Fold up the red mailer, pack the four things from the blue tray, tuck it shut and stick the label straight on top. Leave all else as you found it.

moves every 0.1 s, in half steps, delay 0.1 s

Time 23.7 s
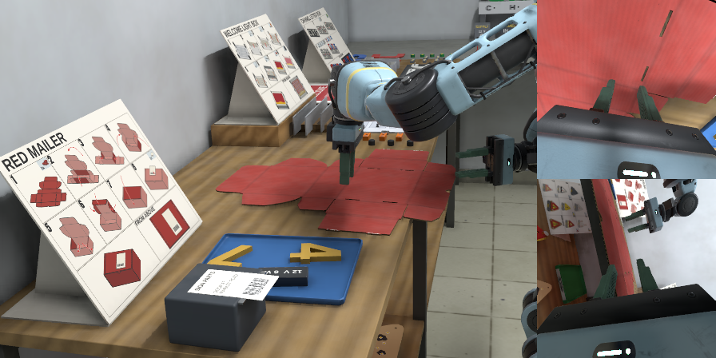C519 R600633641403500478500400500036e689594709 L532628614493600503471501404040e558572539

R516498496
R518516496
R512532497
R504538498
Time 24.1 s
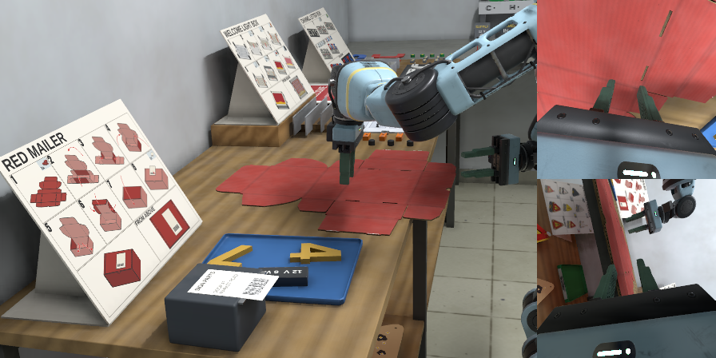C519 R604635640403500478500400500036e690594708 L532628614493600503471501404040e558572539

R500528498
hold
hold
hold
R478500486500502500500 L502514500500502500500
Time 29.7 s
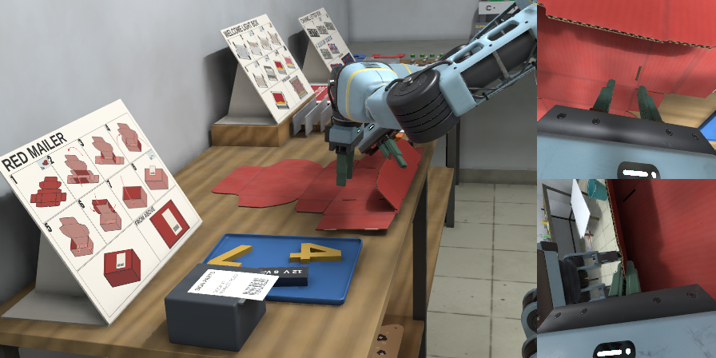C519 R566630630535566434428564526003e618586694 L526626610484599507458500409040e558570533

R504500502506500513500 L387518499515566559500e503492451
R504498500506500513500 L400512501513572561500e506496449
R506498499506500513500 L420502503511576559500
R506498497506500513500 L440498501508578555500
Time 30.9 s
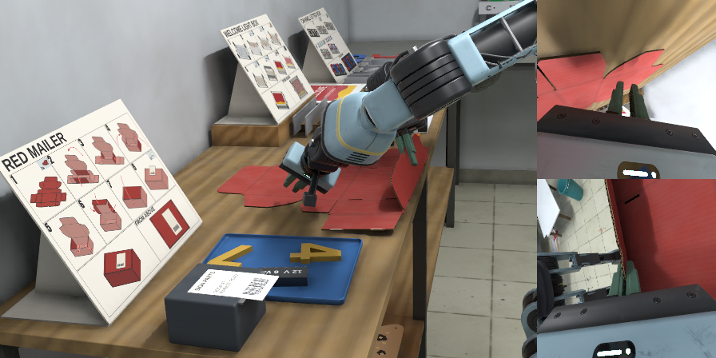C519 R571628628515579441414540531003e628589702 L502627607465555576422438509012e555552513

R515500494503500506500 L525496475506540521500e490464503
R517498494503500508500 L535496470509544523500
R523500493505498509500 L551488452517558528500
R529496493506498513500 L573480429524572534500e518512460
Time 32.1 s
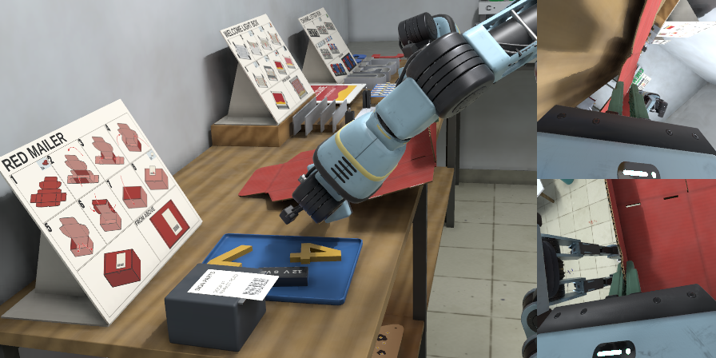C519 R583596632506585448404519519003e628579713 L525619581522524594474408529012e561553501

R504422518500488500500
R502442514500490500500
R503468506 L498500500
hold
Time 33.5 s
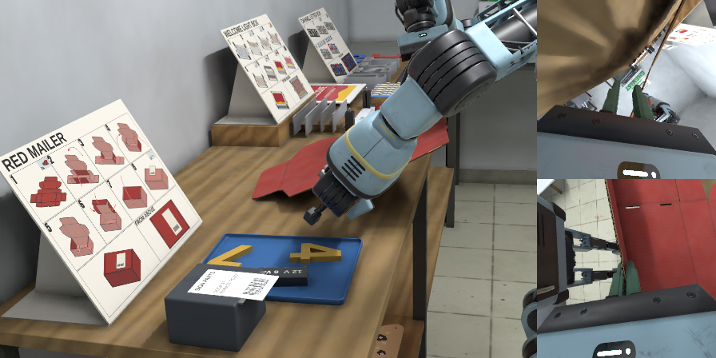C519 R583586634509585448403518514003e623573715 L536622591525527593461415535037e561553501

L491480507514500498500
L491478507514500498500
L491480509514502498500
L489480511516502498500
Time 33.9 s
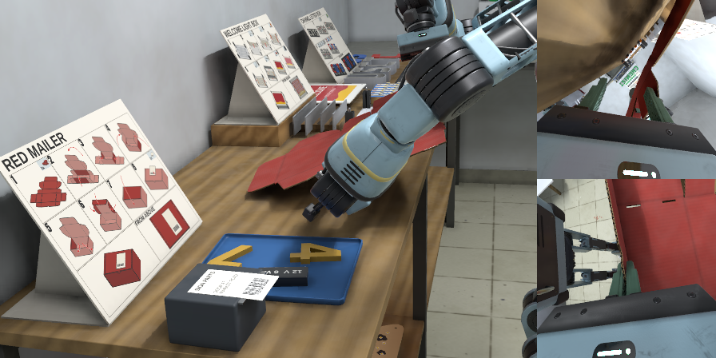C519 R583585634508585448403518515003e623573715 L534617593525517595460412527065e561555503

L491476525520500498500
L490474539522498496500e491520531
L495480549521500494500
R502500500 L500486552518502496500
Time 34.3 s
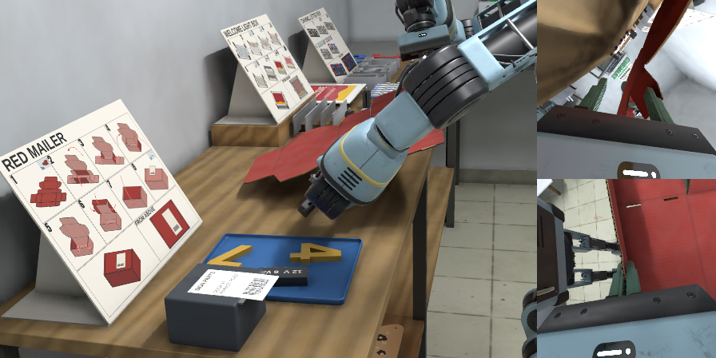C519 R583586634508585448403518515003e623573715 L532613599526503597458410514065e559560509

L507498558512504499500
L511504559508506499486
L512510551506508499500
L512512537504508500460
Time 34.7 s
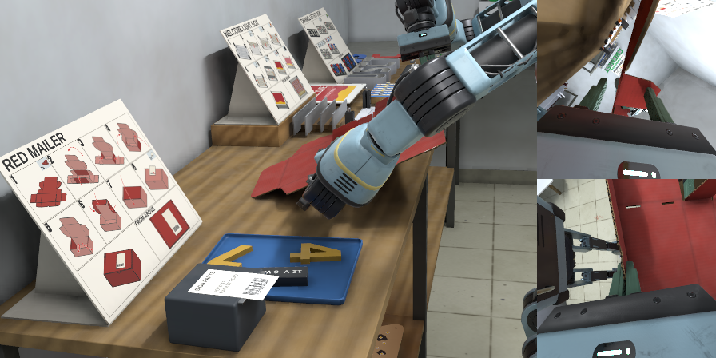C519 R583586634509585448403519514003e623573715 L534612611530494595457410507058e558565519

L509510525502504500460
L508506515
hold
hold
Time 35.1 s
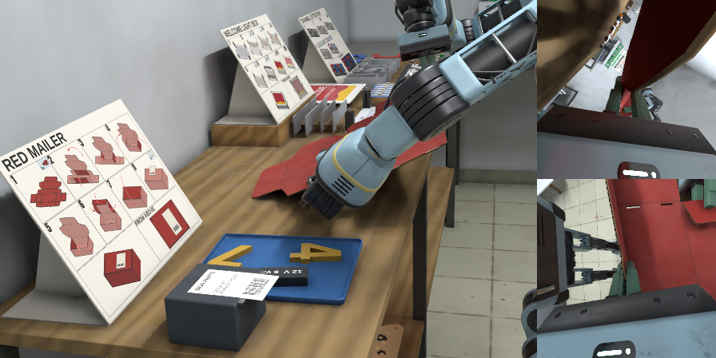C519 R583585634509585448403519514003e623573715 L536614615532492594457410507012e558567523

hold
L500500502500500500494
L500500502500500500494
hold
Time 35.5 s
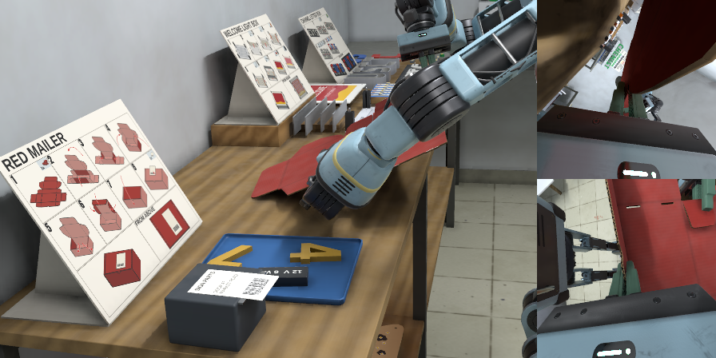C519 R583585634508585448403519515003e624573715 L536614616532492594457410507008e558567523

hold
hold
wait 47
L498494500504498520500
L494486501511496541500
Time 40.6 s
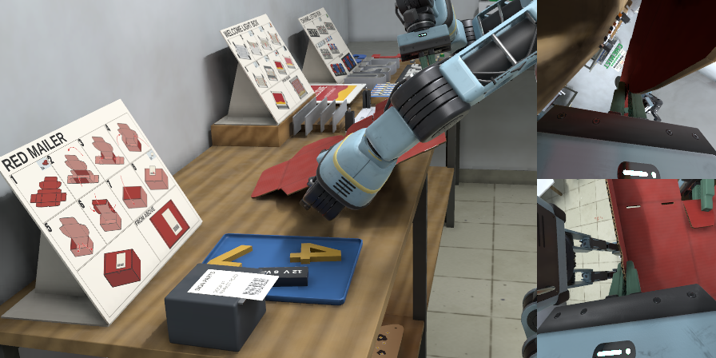C519 R583585634508585448403519514003e624573715 L536614616532492594459409506007e559568522

R500506498500498502500 L492480501510498553500e493482489
R498510496500500504500 L490482501509500559500e489476489
R496518496499500506500 L490484503507500566500e491478489
R494526497499502510500 L490492503508502568500
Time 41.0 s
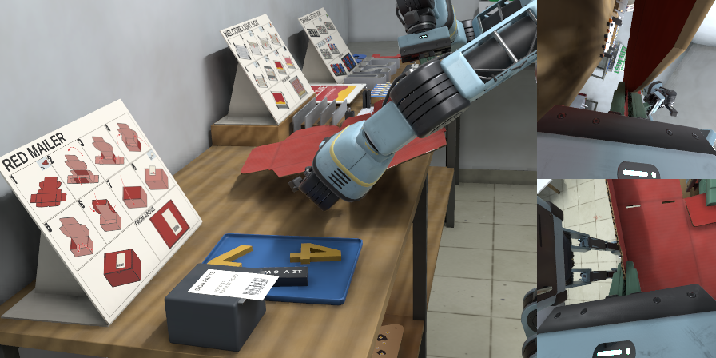C519 R583587634507585449403517515003e624574715 L534610616533497594498400497009e557564520

R489538495500504516500 L489496505508504572495
R485552494502506520500 L489508507509504576495
R481566490503508524500 L487516508511506579495
R479576488501508528500 L485526506511508581500e497504512
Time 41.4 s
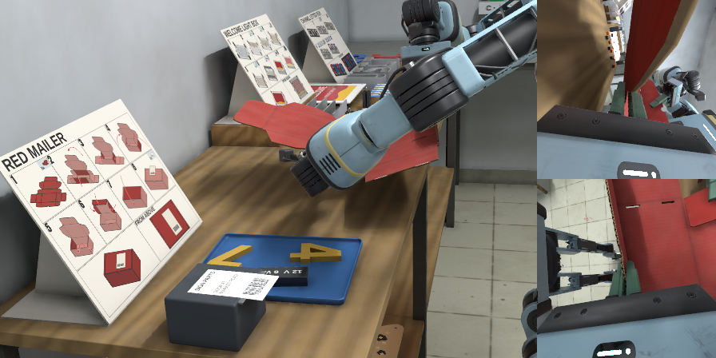C519 R581597633495586450402505518003e630579715 L530610616534508594548413490007e557563520

R477586489501510530500 L487536508513508579500e500512516
R474588487504510532500 L489540507515508577500e506520515
R474584487504510532500 L492544505516506573500e510526515
R472576487503510530500 L494544505516506567500e512526513
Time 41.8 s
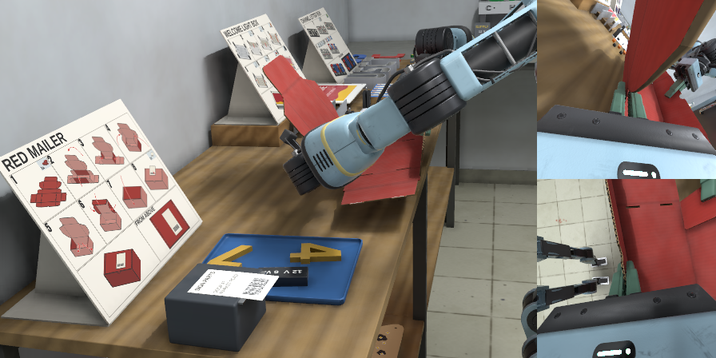C519 R576616631474585454404484525003e640588713 L527617617533517593586455478007e558566523

R477564489503508524500 L498540504514506557500
R483550490502506518500 L502534504513504545500
R485532494502504514500 L504524504510502531500
R489520495501502510517 L506518503506500519500
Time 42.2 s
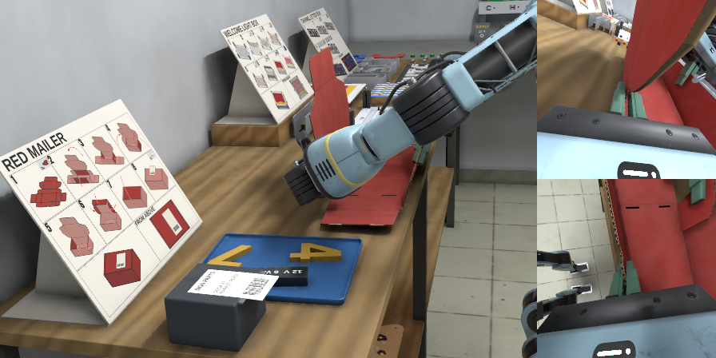C519 R573629629459581459409469528003e646593709 L526624617530520593595493470007e560571525

R492508497499502506500 L507508505503498510500
hold
L500504500
hold
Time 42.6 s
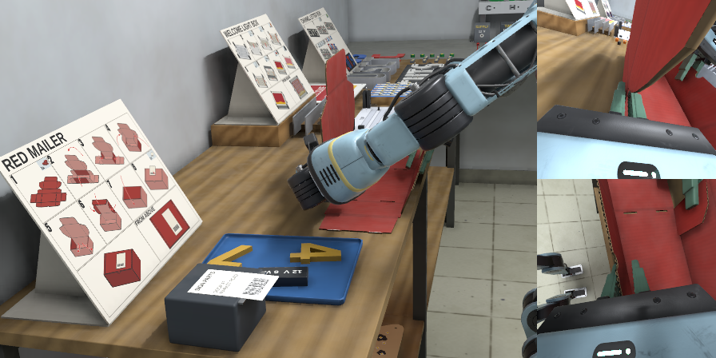C519 R572631629456580459411466529020e647594709 L527625617529520593595500470007e560572525

hold
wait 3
R500502502
hold
hold
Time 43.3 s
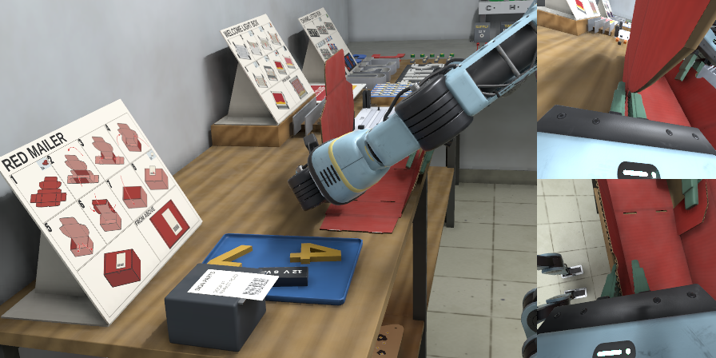C519 R572631629456580459411466529020e647594709 L527625617529520594596499470007e560572525

hold
R520462520
R540428538498504496500
R537430540485528477500
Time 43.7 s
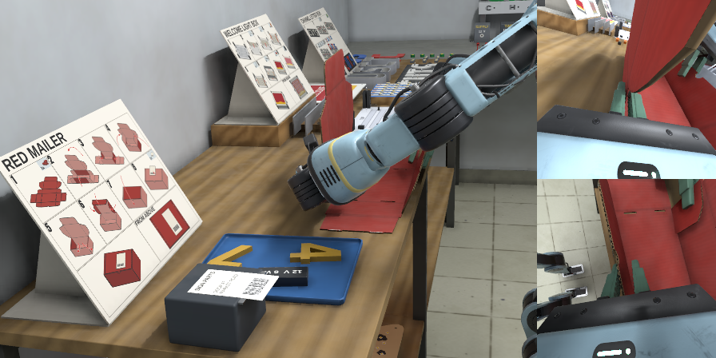C519 R576624633456580459411467531020e649591714 L526625617529520594596499471007e560572525

R523456530471554457500
R519476526464566446500
R521488530463568444500
R528496533463570444500
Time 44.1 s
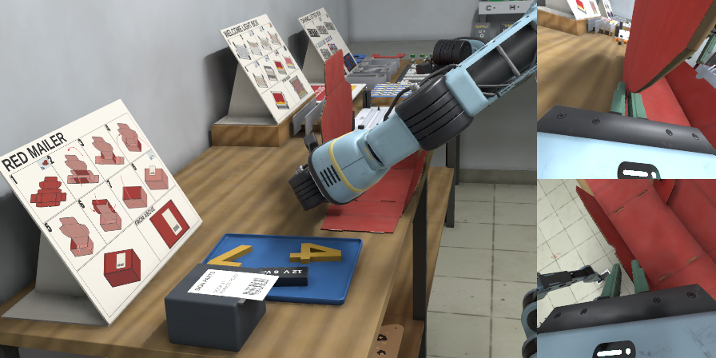C519 R581617639466583457430508571020e654591715 L527625617529520594596499471007e560572525

R530502531461570444500
R528506531461568444500
R528508531463568444500
R528508531461568444500
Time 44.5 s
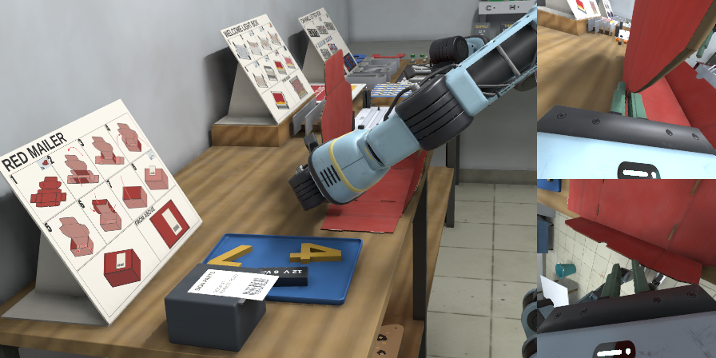C519 R588618646475582448486550586020e664592715 L527625617529520594596499471007e560572525

R528508531459566444500
R530506531452560445500
R532506533444554446500
R532506537438550449500
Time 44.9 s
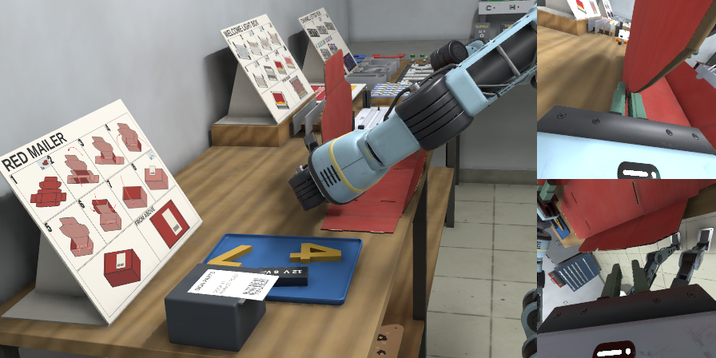C519 R595619653479569431546570555020e679591716 L527625617529520594596499471007e560572525

R528508537438548449500
R514516533438550449500
R497528527438550449500
R480544516442544454500
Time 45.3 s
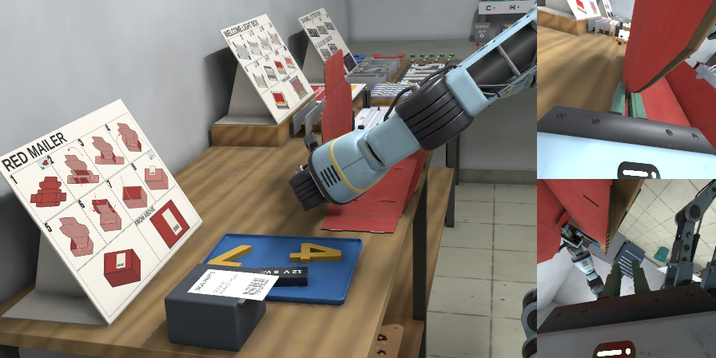C519 R598623660469541414582558499020e691592711 L527625617529520594596499471007e560572525

R461550508454536463521
R445522508473520477500
R437488511488506485523
R434482499489498477500
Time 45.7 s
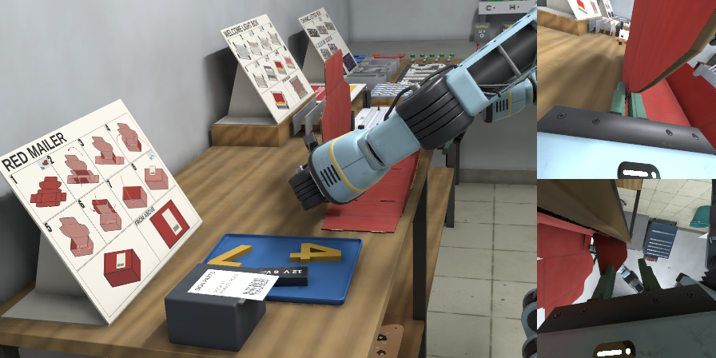C519 R588628662461528412589537472052e685597706 L526625617528520594596500471007e560572525

R435482479483496470503
R450486453480494480500
R463492436479494492500
R469498437478496486500
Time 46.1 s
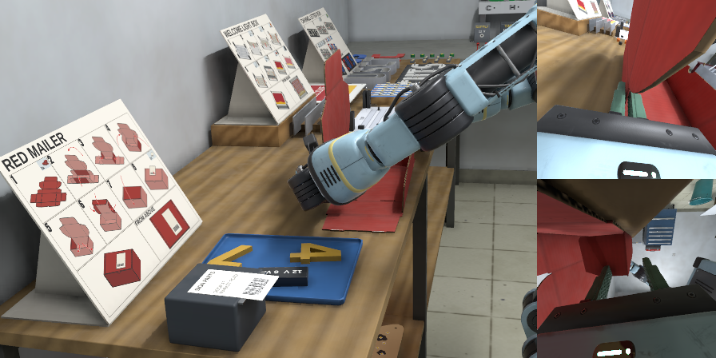C519 R577625654468519407594519471055e670601703 L526625617528520594596499471007e560572525

R474500449479498474460
R486500465485500477460
R497502476495500489460
R503502488500500496461
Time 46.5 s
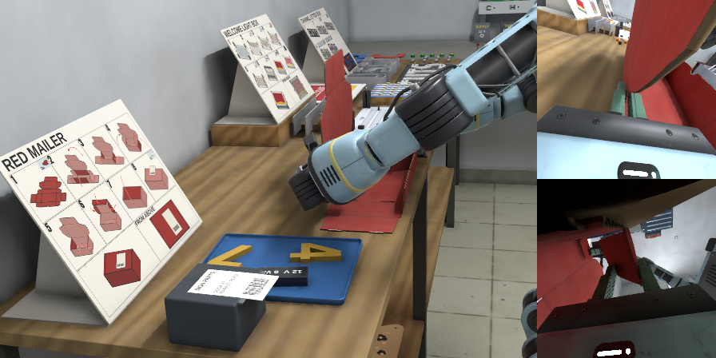C519 R574625646471514405596503471025e665604699 L526625617529520594596500471007e560572525

hold
hold
hold
hold
R493500509500500500512
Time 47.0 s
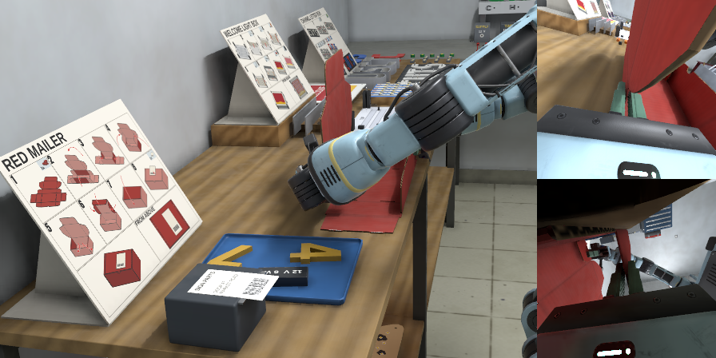C519 R574625645471514405596502471008e666604698 L526625617528520594596500471007e560572525

R490500515500500500529
R491500525500498502500
R498500536500498502516
R509500565502500502500
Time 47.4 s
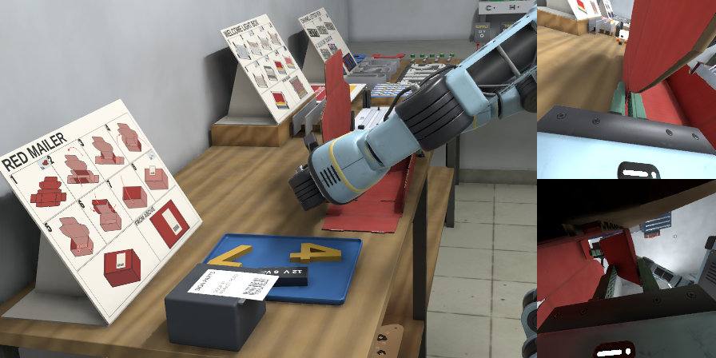C519 R572625650472513405596502472046e663603700 L526625617528520594596500471007e560572525

R514500591502502504474
R483488603506510503500
R443476601510518501500
R423470601512522499500
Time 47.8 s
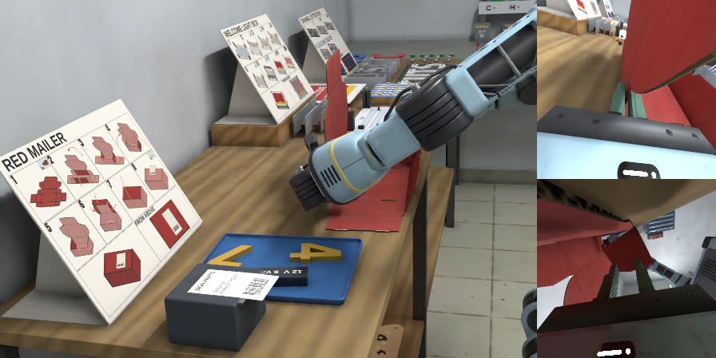C519 R569622671465517408594505466019e662598707 L526625617528520594596500471007e560572525

R417472600512524499500
R408480591514524498500
R398490576514524498500
R387506549510520499500
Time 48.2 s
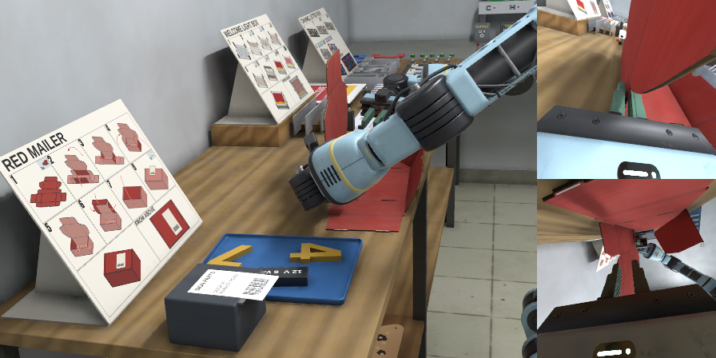C519 R549618690450526417587508451020e649592712 L526625617528520594596500471007e560572525

R385522515508514499500
R420532455
R468534409502502500521
R521526417500492496500
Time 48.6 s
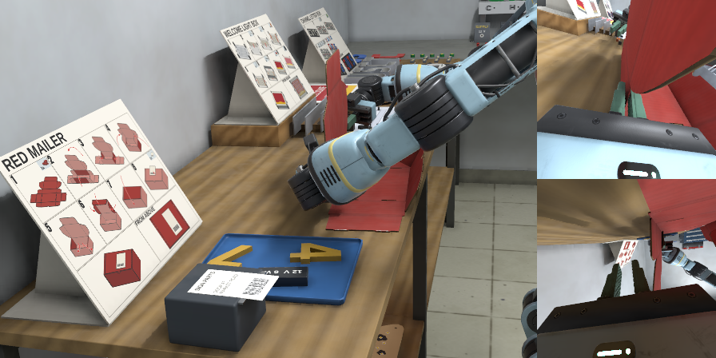C519 R533623684446529421584510446023e635592704 L526625617529520594596499471007e560572525

R552508446497482494533
R546506444493468493500
R526506425485460494500
R504506409482466498500
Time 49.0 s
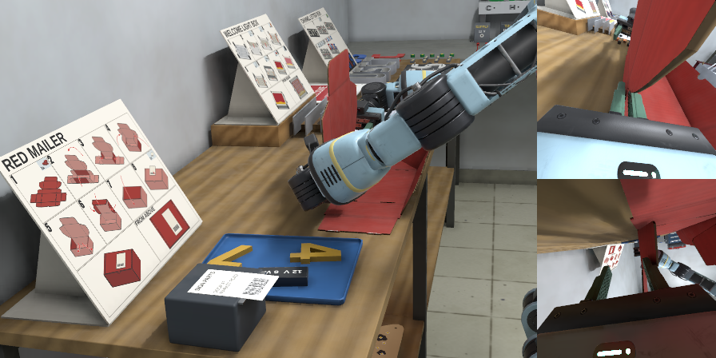C519 R541625670467524409594502466056e633592702 L527625617529520593595499470007e560572525

R491502419480480500500
R483500436482490500500
R478498452488498497460
R479498470494500499460
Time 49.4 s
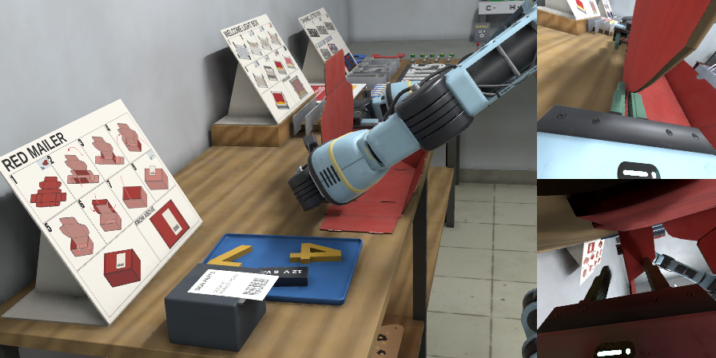C519 R538625658473514405596498472051e624592693 L526625617529520594596499471007e560572525

R484502482498500502460 L500502502500500502500
R489502493500500502463
hold
hold
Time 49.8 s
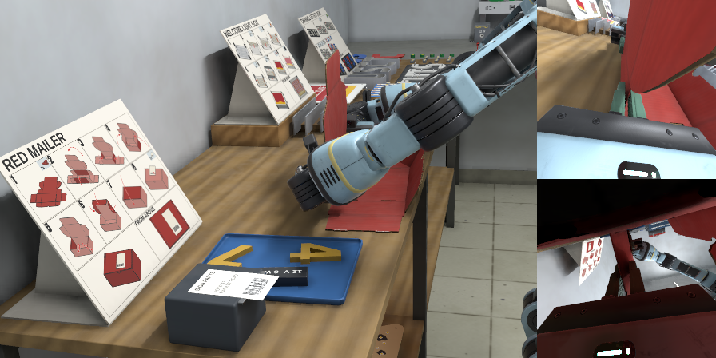C519 R536625656474513404596498474010e621590691 L526625617529520594596500471007e560572525

L502502502
hold
hold
R495500507500504502511
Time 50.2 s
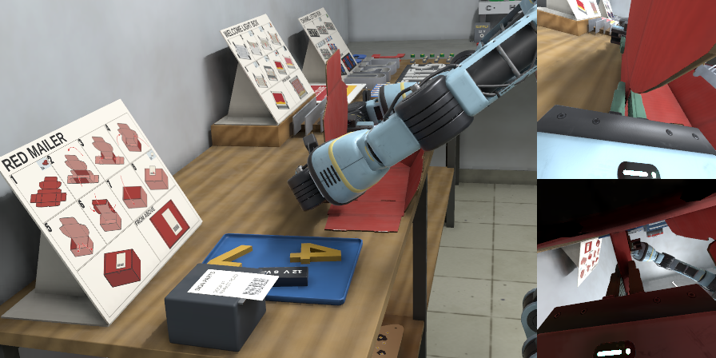C519 R537625656475513404597498475009e620590691 L526625617529520594596500471007e560572525

R496500515500500502529
R500500522500498500500
R506502534500498498512
R513502565
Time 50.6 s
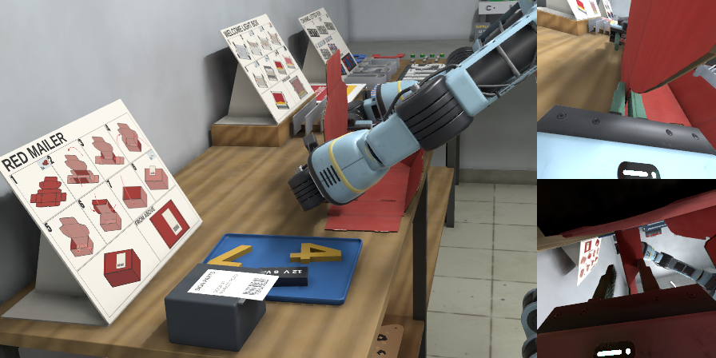C519 R537625662477513404597498476045e617587692 L526625617529520594596500471007e560572525

R518502587502498502540
R524498568512494519540
R524494538522490538536
R529494523528488549500e557524540
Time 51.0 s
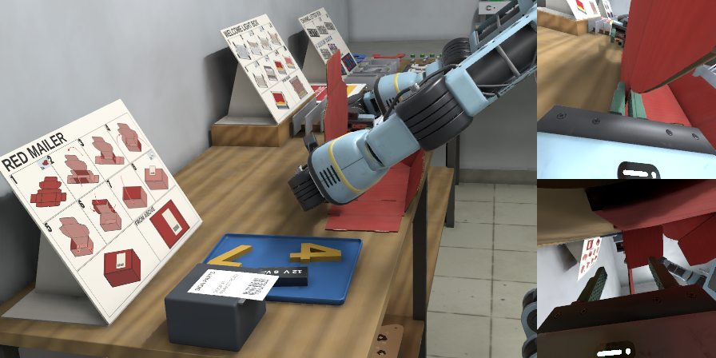C519 R542624674478518404597513481087e619584699 L526625617529520594596500471007e560572525

R529490527533486561500e563520545
R536490532540484572500e574520548
R538488536545482579500
R538486538546480583500
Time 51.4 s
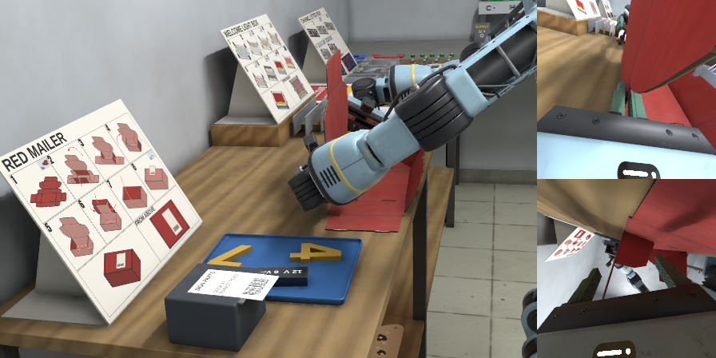C519 R549622681476535409578562504095e634588709 L526625617529520594596500471007e560572525

R537486538546480583500
R537484538545478581500
R539484540543466576500
R543484539542452570500
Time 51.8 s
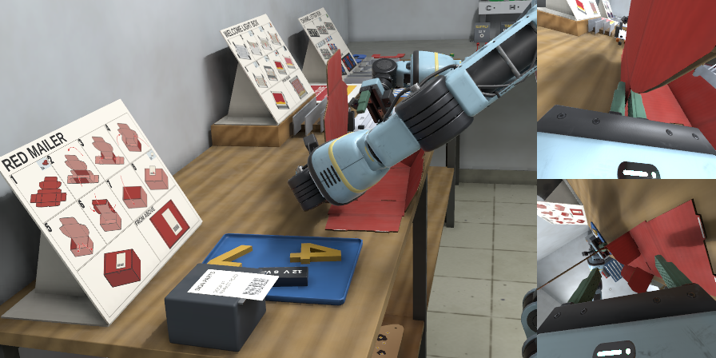C519 R557619689468548418527587541095e649589715 L526625617529520594596500471007e560572525

R545486539544446566500 L502484500
R545488539546444565500 L504458500
R543494539546442565500 L510432497
R540508538545442563500e533478526 L517422494
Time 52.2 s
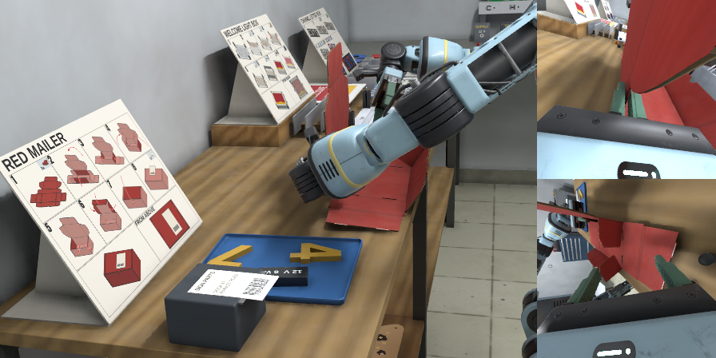C519 R566616698475561425464566566095e656585721 L528617617529520594596500471007e559568519

R529540527538450554500 L525424493
R512572515531462545503 L531430492e498454450
R498566484519478530500 L527452493
R491528455510492517500 L515474494
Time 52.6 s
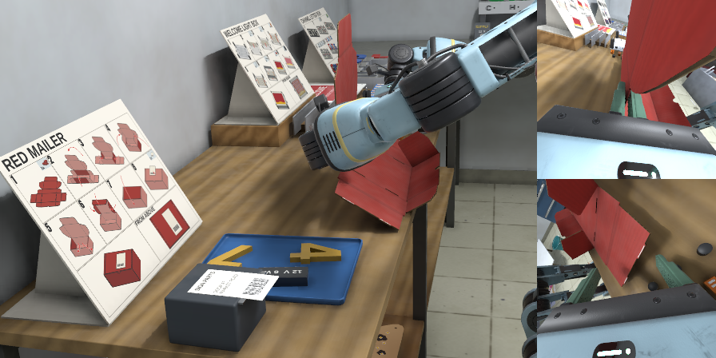C519 R570627700474570433428532562098e660586721 L533603616528520594596500471007e559559508

R489504435503500510500 L504494498
R488498431501502508500 L496504500
R502500449503502506500 L487526506
R521496471503502506500 L473550507
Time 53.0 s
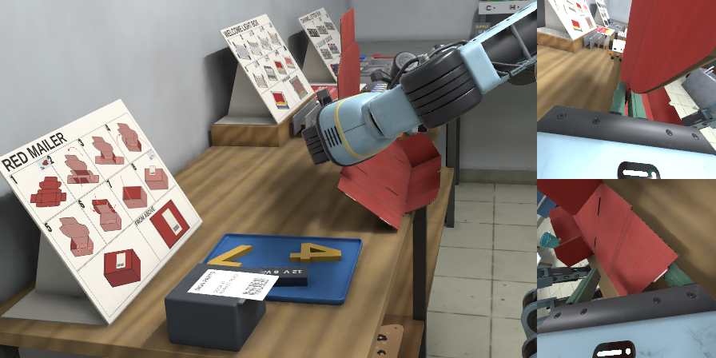C519 R568628688469570436427526563098e662589718 L532604615529520594596500471007e559560509

R540496479505500511500 L471566511
R548494480510500519504 L473574509
R545486475516500530500 L481576506
R537474468523500542507 L488572503
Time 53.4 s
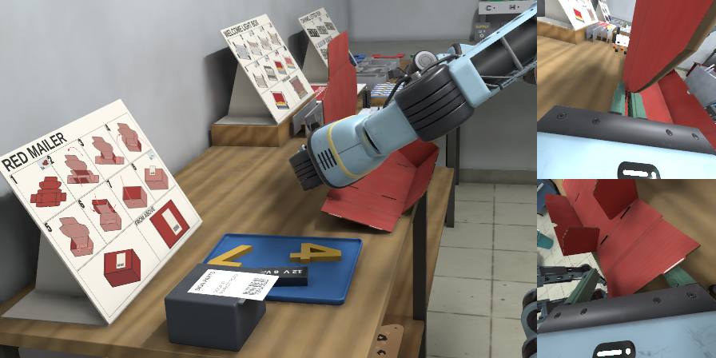C519 R577626683459570441424510565102e677589719 L527619617530520593595500469007e559569521

R522468459526502549500 L494548503
R505470453524502552500 L496522500
R494468444523500546500
R489466435522498538500
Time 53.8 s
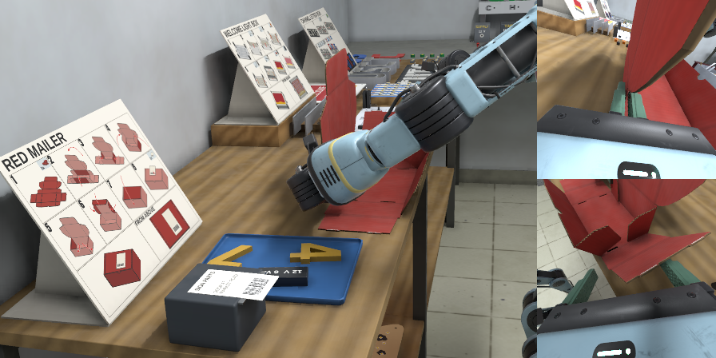C519 R579620673436561454428471563108e690590714 L527625617530520593595499469007e561573526

R480470428517502526500e499550436
R469480425508506517500e481562418
R457490438509508509500 L500504500500502502500
R451498457512504503496 L500502502500510502500
